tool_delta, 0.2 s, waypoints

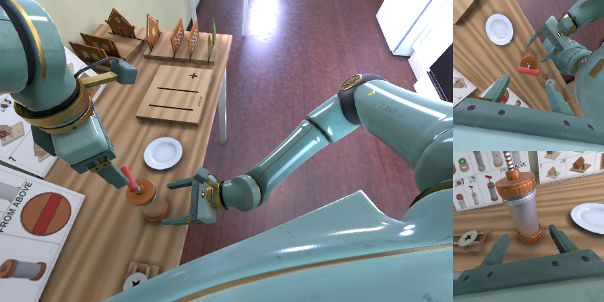R -143 537 179, -92 38 0, -1 -1 100, 82. L -193 317 178, 0 100 1, 54 1 -84, 74. Base. Camera 589, 0 85 53, 100 0 0

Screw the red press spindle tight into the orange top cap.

R527500423500500500500 L501500456499500498500 B500500501
